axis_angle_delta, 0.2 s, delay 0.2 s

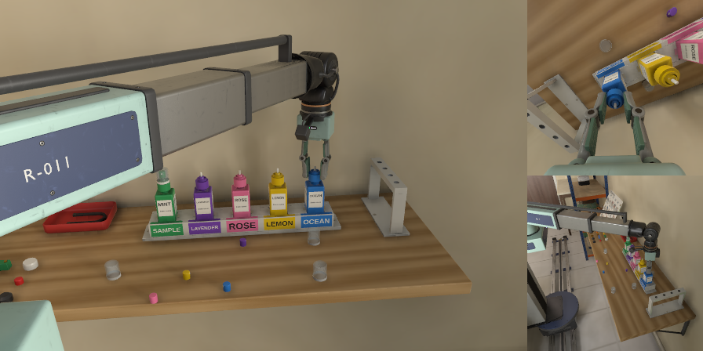R 701 -483 138, 0 0 -100, 41 91 0, 27. Camera -198 -315 530, 91 -5 -40, -7 -100 -3

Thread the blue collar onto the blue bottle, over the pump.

position: 0.0 0.0 -0.2; rotation: 0.22 0.00 0.97 1.0; gripper: 3.9
